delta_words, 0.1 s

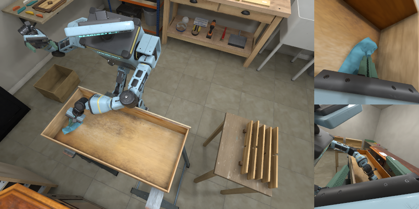R -644 656 765, 74 7 -67, -59 -43 -69, 110. L -582 1042 450, -58 73 -36, -81 -49 32, 2. Base. Camera 1093, 2 86 51, 100 -2 0

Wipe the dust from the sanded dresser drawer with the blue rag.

R right 1 near 1 tipaway 0 L right 55 down 4 near 22 tipnear 2 tipright 5 open 3 B500500500
